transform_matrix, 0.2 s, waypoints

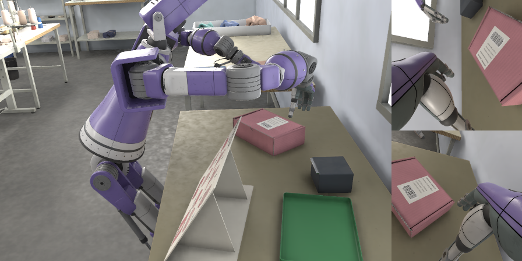R 571 -25 1006, -17 -2 -99, 52 85 -11, 96, tips 15 -12 123, 21 106 124, 4 106 126, -12 107 122. L 478 289 1011, 49 34 -80, -59 81 -2, 72, tips 15 12 123, 15 -106 124, 6 -44 75, -10 -40 66. Base. Camera 246 -1370 1579, -3 90 -43, 100 1 -5
right matrix: -0.837 0.521 -0.169 0.571 0.531 0.847 -0.021 -0.025 0.132 -0.107 -0.985 1.006; gripper: 0.096; thumb: 0.015 -0.012 0.123; index: 0.021 0.106 0.124; middle: 0.004 0.106 0.126; ring: -0.012 0.107 0.122
left matrix: -0.639 -0.591 0.492 0.478 -0.483 0.806 0.341 0.289 -0.598 -0.020 -0.801 1.011; gripper: 0.072; thumb: 0.015 0.012 0.123; index: 0.015 -0.106 0.124; middle: 0.006 -0.044 0.075; ring: -0.010 -0.040 0.066
base: 0.000 0.000 0.000

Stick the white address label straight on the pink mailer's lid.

done
